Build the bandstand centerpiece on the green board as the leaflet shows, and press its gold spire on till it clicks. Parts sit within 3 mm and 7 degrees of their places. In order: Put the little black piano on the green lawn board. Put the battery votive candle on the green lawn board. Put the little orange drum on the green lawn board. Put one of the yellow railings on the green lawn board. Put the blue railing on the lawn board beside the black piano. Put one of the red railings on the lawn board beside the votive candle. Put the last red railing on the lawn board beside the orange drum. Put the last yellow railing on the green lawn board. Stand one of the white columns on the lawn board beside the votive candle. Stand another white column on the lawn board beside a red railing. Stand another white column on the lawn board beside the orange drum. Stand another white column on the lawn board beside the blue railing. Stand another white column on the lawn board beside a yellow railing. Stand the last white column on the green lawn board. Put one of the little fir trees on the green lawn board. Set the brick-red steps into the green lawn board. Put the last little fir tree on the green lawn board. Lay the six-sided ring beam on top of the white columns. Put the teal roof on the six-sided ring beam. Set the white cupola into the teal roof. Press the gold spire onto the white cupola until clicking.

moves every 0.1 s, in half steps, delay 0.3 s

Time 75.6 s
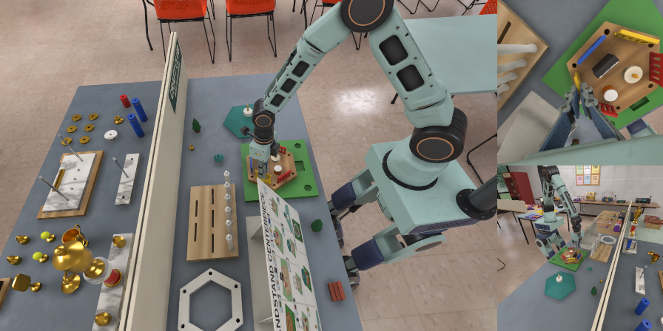C555 R508704386502600492543506590004e554559390

hold
hold
R500508500
R500516500
R500516500
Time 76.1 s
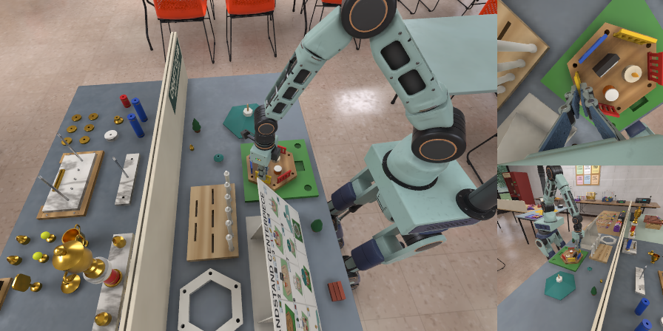C555 R508704385501600500543500590004e552558383

R500510500500500500510
R500504500500500500509
hold
hold
hold
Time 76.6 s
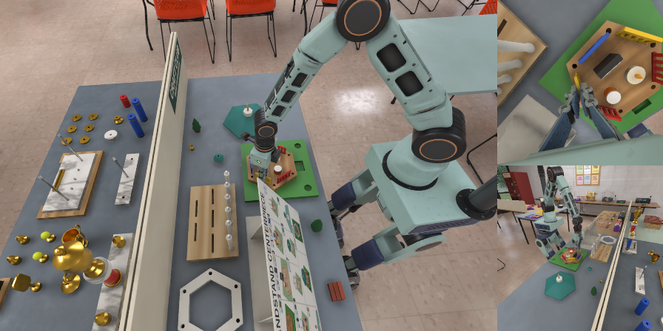C555 R508707385501600500543500590004e550560383

hold
hold
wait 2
R500490500
R500480500
R500468500
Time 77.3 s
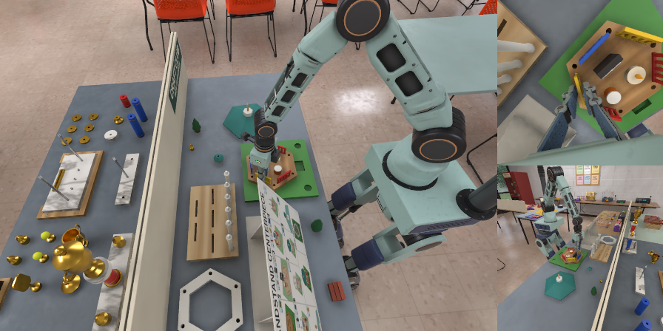C555 R508707385501600500543500590015e550560383

R497456499500502500520
R478436495500508500500
R454418491500518500500e527474487
R424414485500526500500e510488484
R406422481499532498500
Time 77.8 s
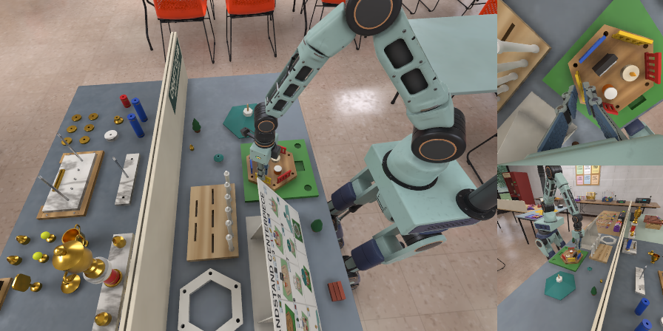C555 R508701385501600500543500590016e555556382

R396434477499532498500
R398448478500528500500
R423480484501520502500
R451506490501512502500
R476512496
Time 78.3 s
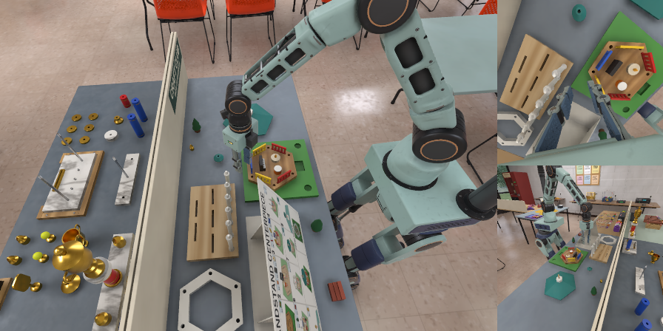C555 R488680381501600500563499577035e555554377

hold
hold
R502500499500500500500
hold
hold
